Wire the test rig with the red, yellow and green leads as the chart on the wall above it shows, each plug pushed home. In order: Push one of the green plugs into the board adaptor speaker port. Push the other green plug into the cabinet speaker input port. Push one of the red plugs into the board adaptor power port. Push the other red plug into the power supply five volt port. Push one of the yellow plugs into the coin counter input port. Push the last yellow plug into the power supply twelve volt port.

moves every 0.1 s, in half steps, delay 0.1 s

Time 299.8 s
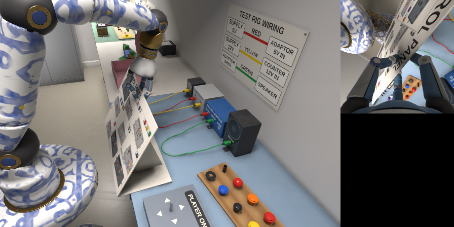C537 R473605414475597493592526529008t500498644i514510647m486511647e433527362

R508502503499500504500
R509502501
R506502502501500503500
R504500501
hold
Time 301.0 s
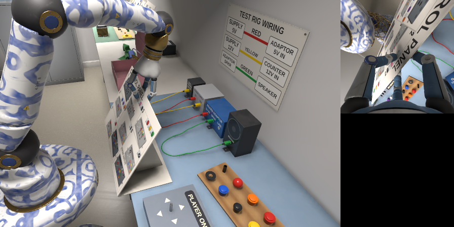C537 R475606415472596493591529529029t500487643i524515647m478515647e437528364

Rt500489504i519510498m481509498
Ri515507497m482508497
Rt500499503m489504498
hold
hold
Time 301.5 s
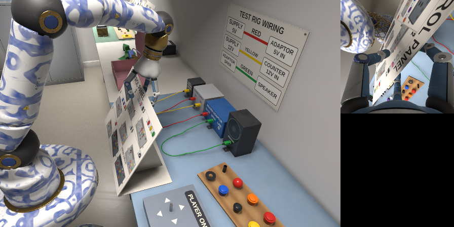C537 R475606415472596493591529529079t500474646i550530647m450530647e437528364

R506478502
R512456503
R512440503
R506434502499500497500
R475450490500500493500
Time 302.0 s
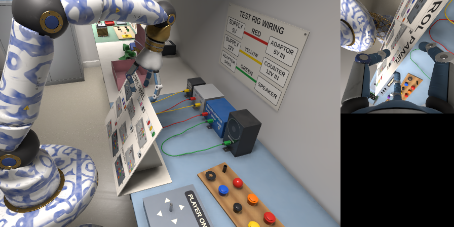C537 R477598416472596493591529529081t500474647i552530647m448530647e437529364

R441474480501498491500
R426500477501498491500
R431526477501498488500
R447556481501498491500
R458580484503500492500
